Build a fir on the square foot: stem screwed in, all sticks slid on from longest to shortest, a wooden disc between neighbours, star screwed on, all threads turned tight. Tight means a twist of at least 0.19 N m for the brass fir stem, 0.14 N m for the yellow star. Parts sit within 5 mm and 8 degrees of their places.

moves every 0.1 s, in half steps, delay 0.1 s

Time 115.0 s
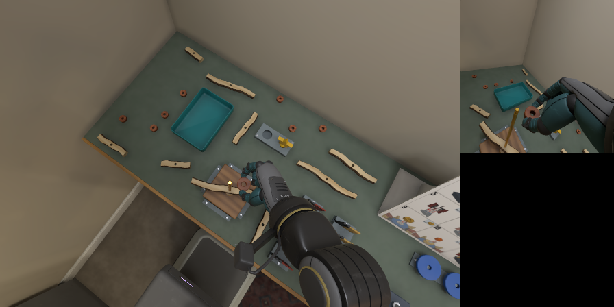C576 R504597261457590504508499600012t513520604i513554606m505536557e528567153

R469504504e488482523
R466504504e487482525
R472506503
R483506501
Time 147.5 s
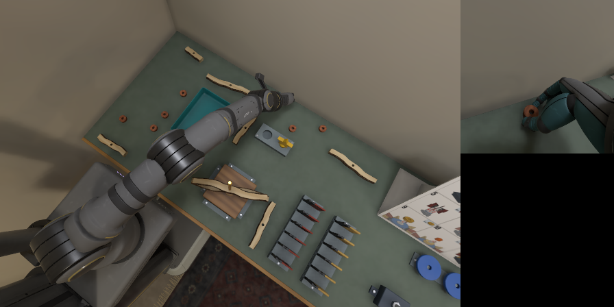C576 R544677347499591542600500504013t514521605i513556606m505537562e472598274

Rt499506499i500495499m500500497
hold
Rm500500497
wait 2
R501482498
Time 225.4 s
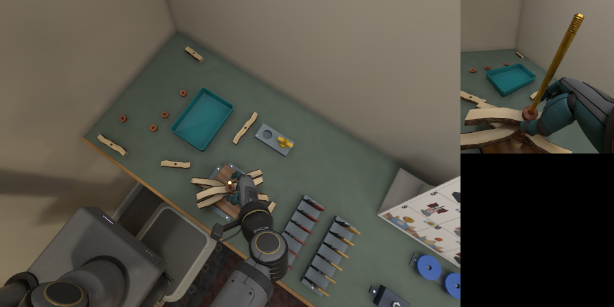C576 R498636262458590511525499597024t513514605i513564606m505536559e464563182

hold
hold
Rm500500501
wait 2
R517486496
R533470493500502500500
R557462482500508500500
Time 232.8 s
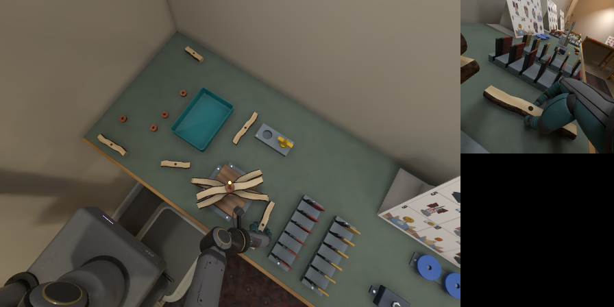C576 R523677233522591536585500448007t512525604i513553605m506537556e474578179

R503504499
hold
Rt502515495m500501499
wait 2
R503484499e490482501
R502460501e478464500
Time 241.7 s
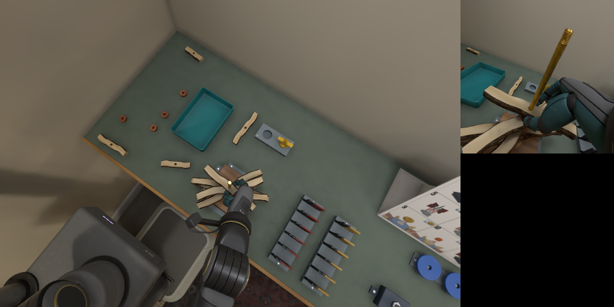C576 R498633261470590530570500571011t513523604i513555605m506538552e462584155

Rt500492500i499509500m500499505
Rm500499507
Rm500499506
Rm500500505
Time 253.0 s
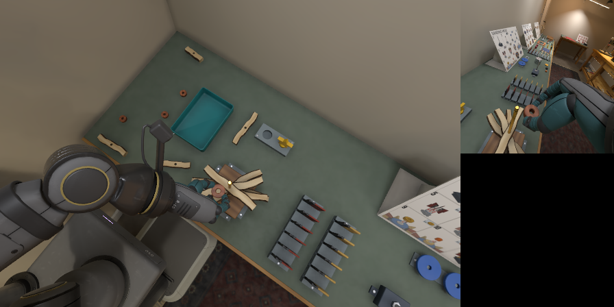C576 R492597257529591530571501430011t513522604i513556605m506536557e408542201

Rt501505499i500496499
hold
hold
hold
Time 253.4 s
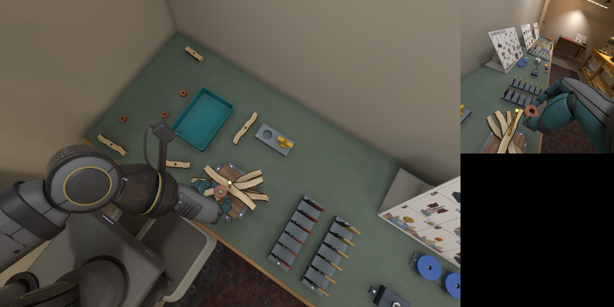C576 R492597257530590530571500430011t514522604i513556605m506536557e408542201

hold
hold
R503504499
R502504501
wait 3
R510504506
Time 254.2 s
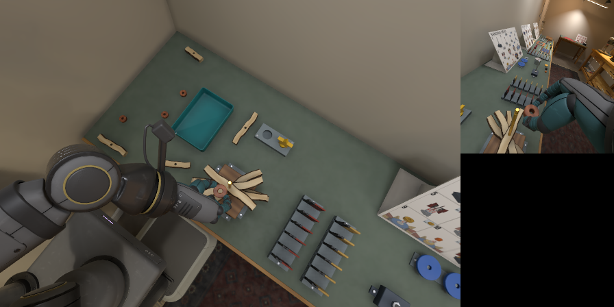C576 R492597257530590530571500430011t514522604i513556605m506536557e408542201

R519504515
R525506521
R528508523
R521508519
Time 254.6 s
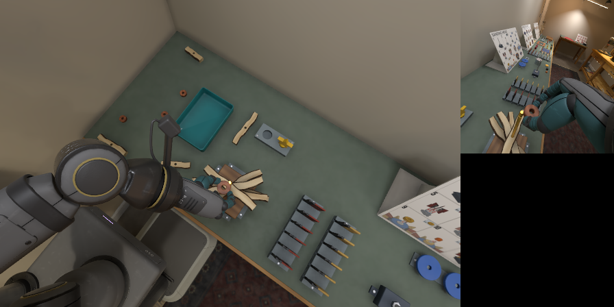C576 R494597259530591530571500430011t514522604i513556605m506536557e411542202

R516510513
R510512506
R506514502
R504514500
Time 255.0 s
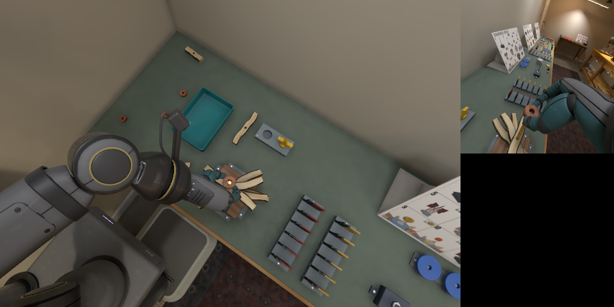C576 R497598261530590530571500430011t514522604i513556605m506536557e415541203

R503514499
hold
R503508499
hold
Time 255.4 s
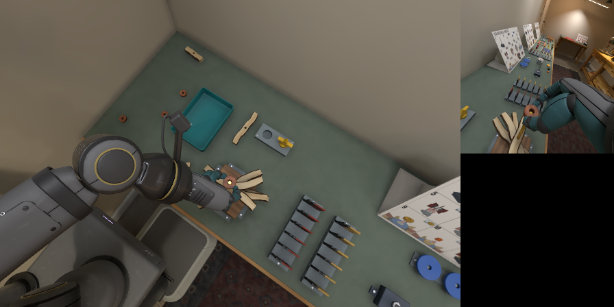C576 R497600261530590530571500430011t514522604i513556605m506536557e416541203

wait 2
R503508499
R503516499
R503520499
R503522499
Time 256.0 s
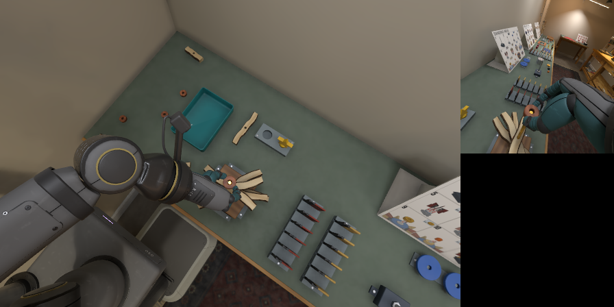C576 R497601261530590530571500430011t514522604i513556605m506536557e416541203

hold
hold
hold
hold
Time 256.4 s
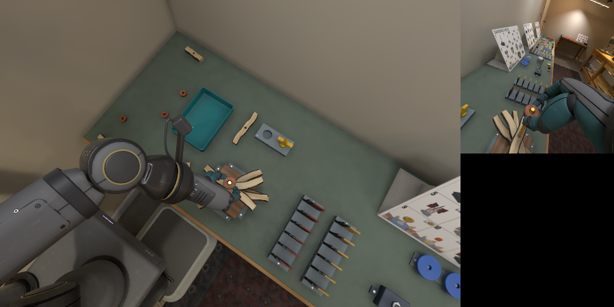C576 R497603261530590530571500430011t514522604i513556605m506536557e417541204

hold
R503520499
R503540499t499504499
R503568499
R503590499
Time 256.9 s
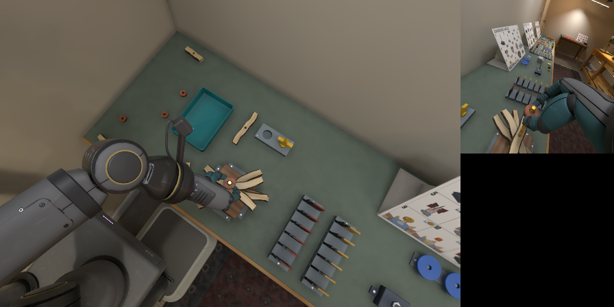C576 R497605261530590530571500430011t514522604i513556605m506536557e418541204

R503600499
R503602499
R501590498
R501574498
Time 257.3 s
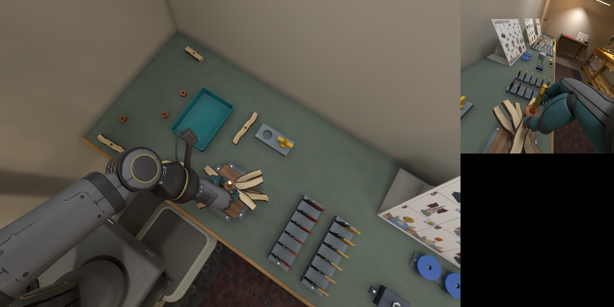C576 R497619261530591530571500429011t513522604i513556605m506536557e425542206

R501552498
R503534499t500503499
R503520499t500501500i500499500
Rt500499500i500501500
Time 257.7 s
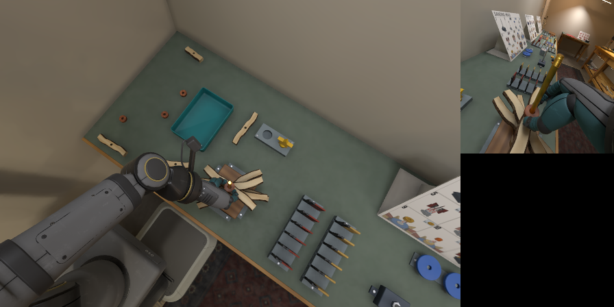C576 R497628261530590530571500430011t513522604i513556605m506536557e430543207

Rt500499500i500502500
Rt500498500i500502500
Rt500497500i500503500
Rt500494500i500505500m500500501
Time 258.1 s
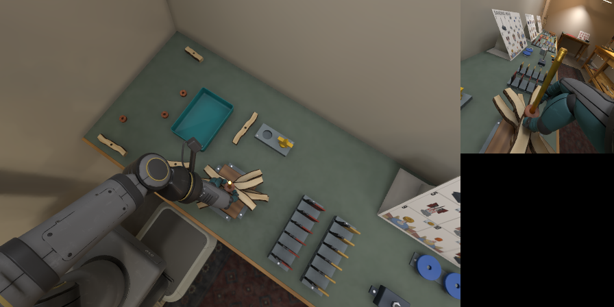C576 R497629261530590530571500430014t513521604i513558605m506536557e431543208

Rt500492500i500506500m500500503
Rt500493500m500500504
Rt500497500
hold
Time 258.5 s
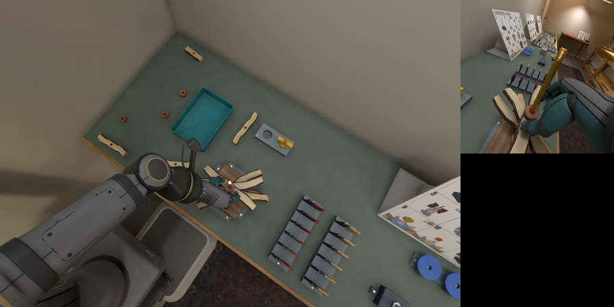C576 R497629261530590530571500430023t513514604i513563605m506536560e431543208

Rt500501500m499500501
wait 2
R497486493m500500501
R490464486
R479434474
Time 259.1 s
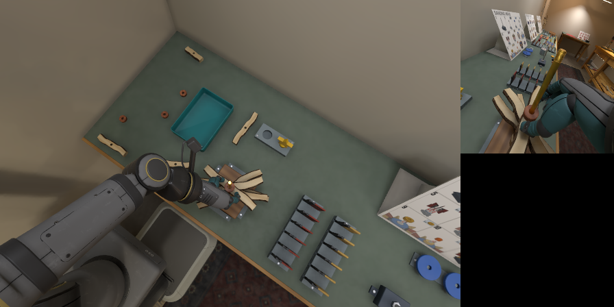C576 R496628261530590530571500430024t513514604i513564605m505536562e431543207

R471408467
R475382469e376498470
R483366482e395504475
R494364513
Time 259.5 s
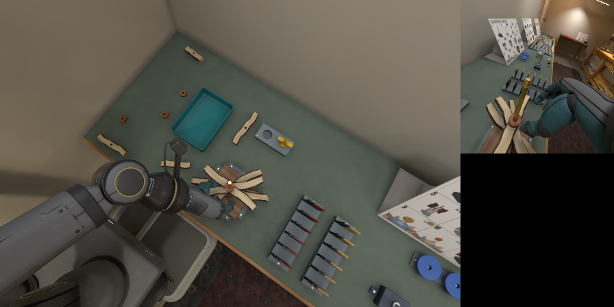C576 R492613257530590530571500429024t513514604i513564605m505536563e416541203

R503374547499498502500
R511410586
R516452615499498502500
R524512622500496500500
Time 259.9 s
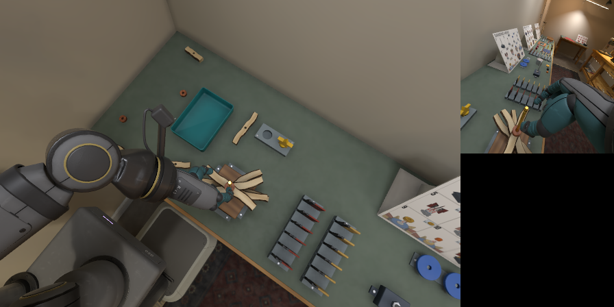C576 R492595264530591530572500430024t513514604i513564605m505536563e412542203

R528562616502494501500
R530602600503494499500
R529624588503494499500
R527636579501494498500
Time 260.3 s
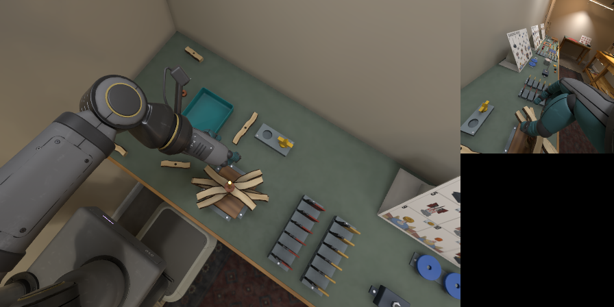C576 R496603282528591531573500432024t513514604i513564605m505536563e433544210

R528640575501492498500
R526642574501492498500
R526642574503492499500
R526644574502492501500
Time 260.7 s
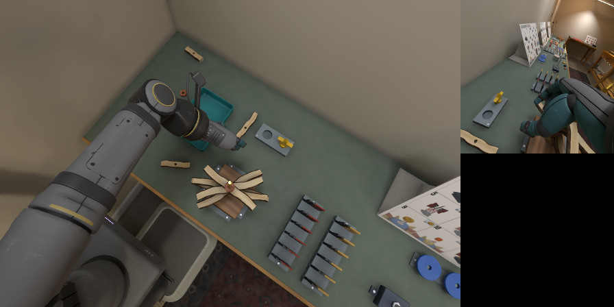C576 R500623293528591532575500434024t513514604i513564605m505536563e448552220

R527644572500492500500
R527644572500492500500
R527640569501492498500
R523632560
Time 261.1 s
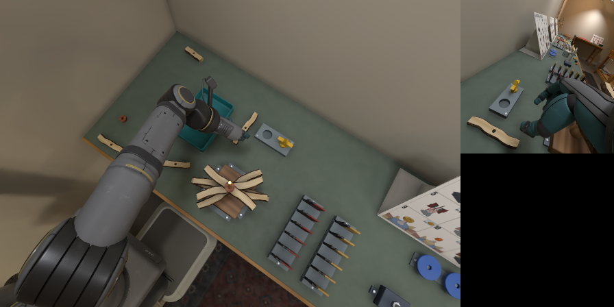C576 R504644305526591532578500437024t513514604i513564605m505536563e457566232

R517618547501494498500
R512594529
R507568514
R504540505
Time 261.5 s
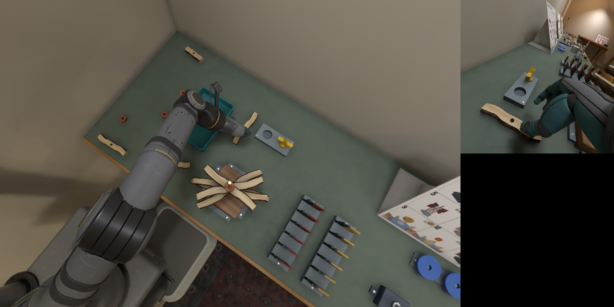C576 R507661312526591533579500439024t513514604i513564605m505536563e460581242

hold
hold
hold
hold
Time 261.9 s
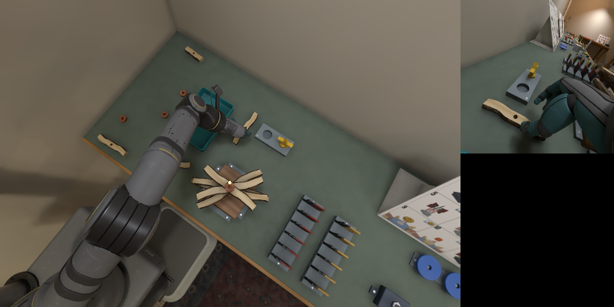C576 R507665313526591533579500439024t513514604i513564605m505536563e460584244

hold
R501502498
hold
R499502497
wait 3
R508520505502496501500
R514538511500494500500
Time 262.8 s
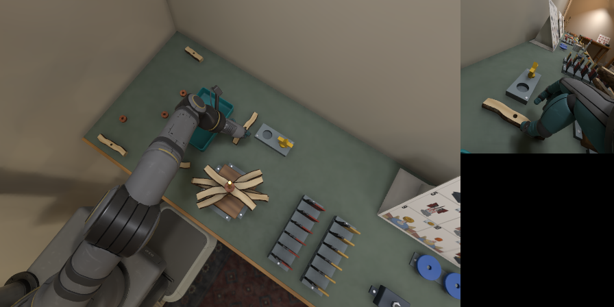C576 R507665313526591533579500439024t513514604i513564605m505536563e460584244

R520556517500492500500
R520564517500492500500
R516558513
R511548509
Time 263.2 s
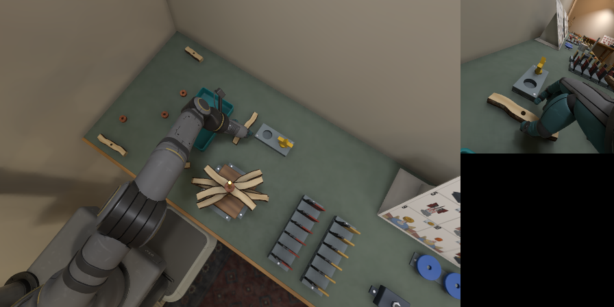C576 R509673315524591534582500442024t513514604i513564605m505536563e460589246

R505532503
R502518501500498500500
hold
R501504498t500503500i500497500
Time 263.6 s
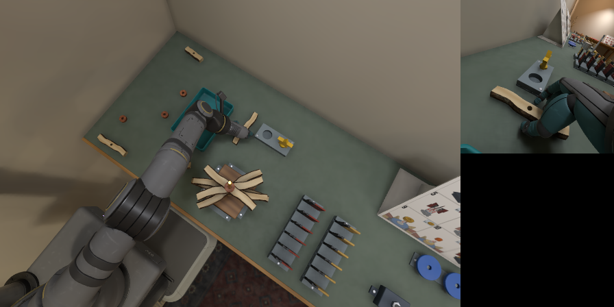C576 R510677316524591535582500443024t513514604i513564605m505536563e460594247

Rt500505500i500495500
Ri500495500
Rt500504500i500495500
Rt500504500i500495500
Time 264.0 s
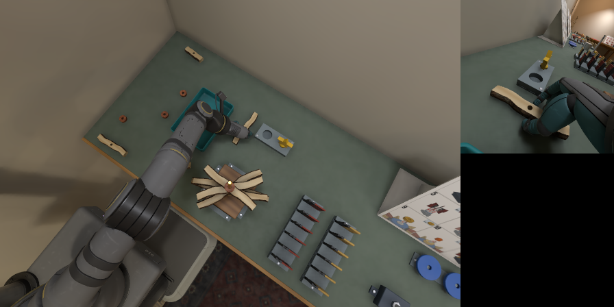C576 R510677316524591535582500443018t513518604i513560605m505536563e460594247

Rt500504500i500495500
Rt500504500i500495500
Rt500504500i500495500
Rt499504500i500494500
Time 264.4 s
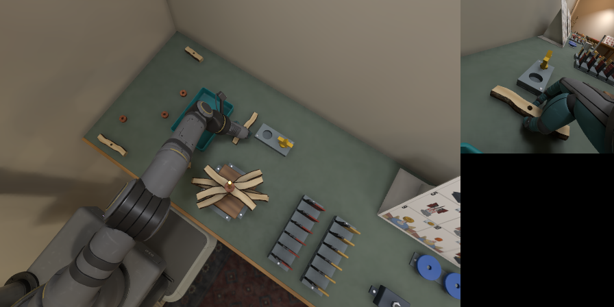C576 R510677316524591535582500443011t513522605i513555606m505536563e460594247

Rt499502499i500496499
Rt500507498i501493497m500500498
Rt501509498i502492497m500500497
Ri501493498
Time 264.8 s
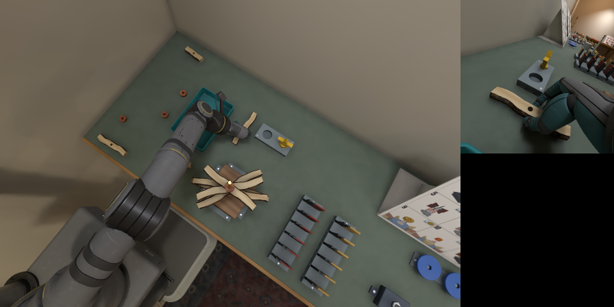C576 R510677316524591535582500443009t513523604i513553605m505536562e460594247

Rm500500497
Rm500500497
Rt501507498i501492498
hold
Rm500500497
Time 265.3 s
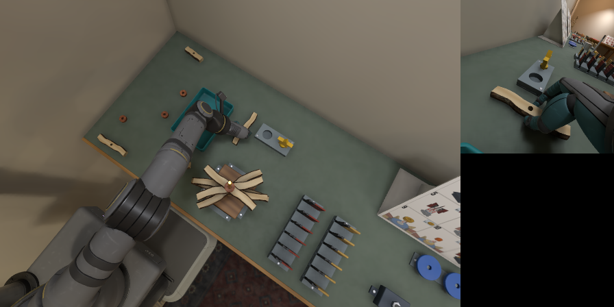C576 R510677316524591535582500443009t513524604i513553605m505536558e460594247

hold
R501498498
R498482496
R494460491m500501499
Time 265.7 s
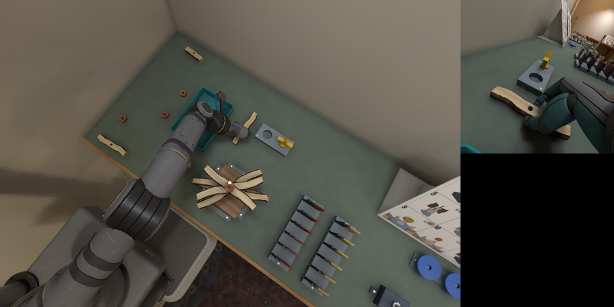C576 R510677316524591535582500443009t513523604i513553605m505537555e460594247

R482430479
R475404465500502500500
R470384450500506500500t501508498m500500499e489396455
R475374436500510500500t501510498i502490497
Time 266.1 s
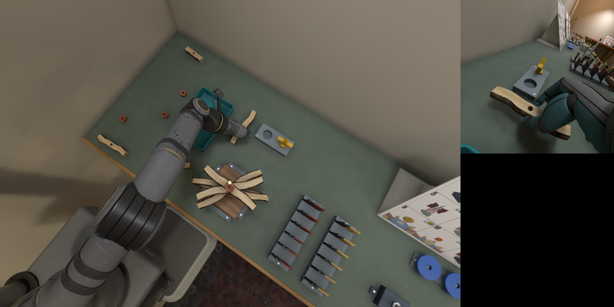C576 R508669314524591535582500443009t513523604i513553605m505537554e460586244

R478370427500512500500t501511497i502489496
R483368423500514500500t501513497i502487496
R484368421499514502500t501514496i502486495
R485368419499516502500t501516495i502485495m500501499
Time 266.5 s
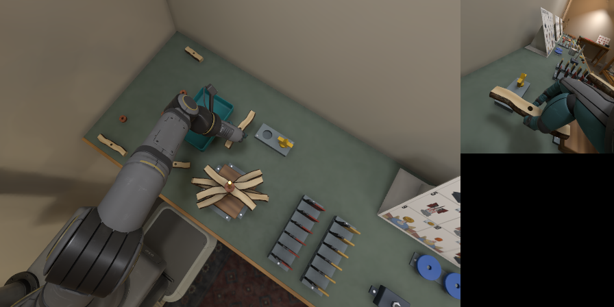C576 R504649304526590534579500439009t513524604i513552605m505537553e458569234

R486368418499516502500
R486370418497516501500t502516495
R485370419497516501500
R485370419499516502500
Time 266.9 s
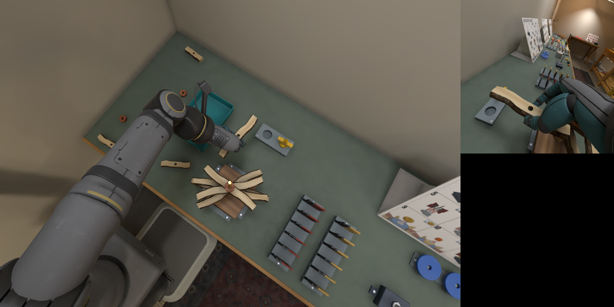C576 R502628292528590532574501433008t513524604i513552605m505538552e451555222

R485368419499516502500
R485372416499516502500
R483384404499518502500
R481404393499518502500
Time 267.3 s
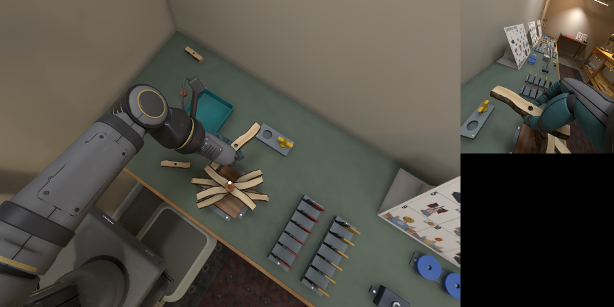C576 R499608280531590530568500427008t513524604i513552605m505538552e438546212

R480438387499518502500
R479470389499516502500
R485496409499514502500
R489506431
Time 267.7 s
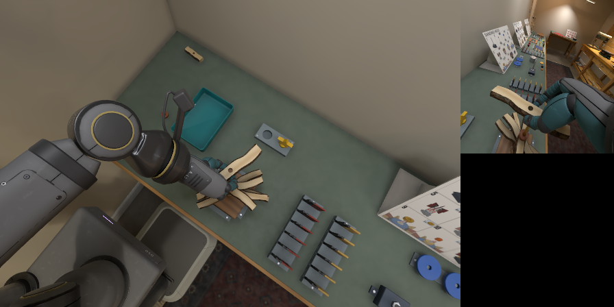C576 R496596264533590527562501421008t513524604i513552605m505538552e421542205

hold
R499506480
R503504492500502500500t501510497i501489496
Rt501506498i501493498
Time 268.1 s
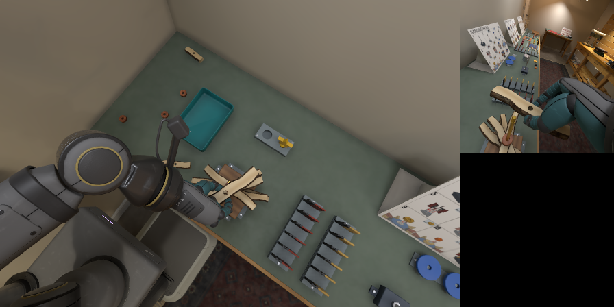C576 R494596255534591525559501419008t513525604i513552605m505538552e413542203

hold
Rm500500501
hold
hold
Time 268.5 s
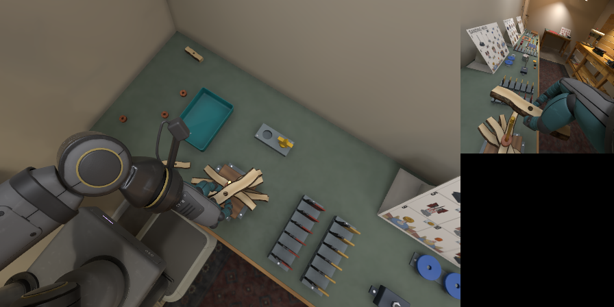C576 R494596255535590525558500419010t513523604i513552605m505538553e413542203

hold
hold
R504504500
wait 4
R506502509
R508504517
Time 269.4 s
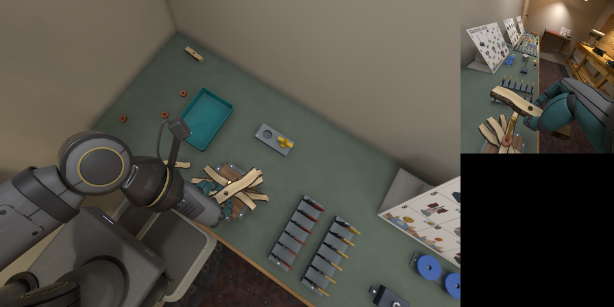C576 R494596255535590525558500419010t513523604i513552605m505538553e414542203

R512504526
R513508528
R511510524
R508514517
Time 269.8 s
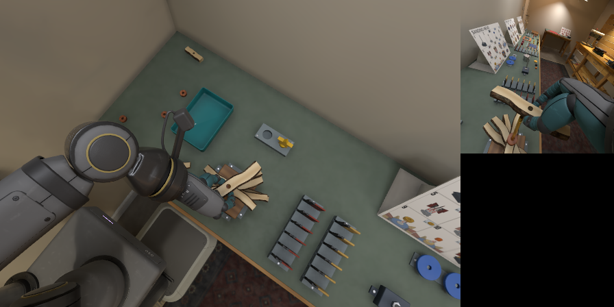C576 R496597259534591525558500418010t513523604i513552605m505538553e417541204

R505516508
R503516502
R503516499
R503516499
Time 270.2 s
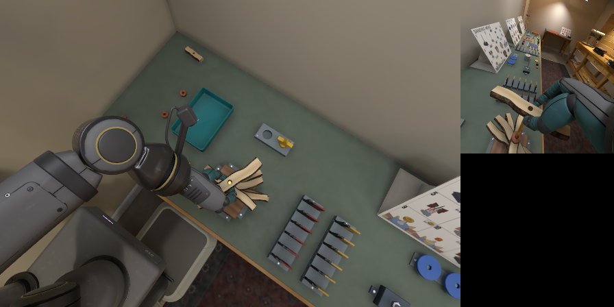C576 R496598260535590525558500419010t513523604i513552605m505538553e420542205

hold
hold
hold
hold
R504508498
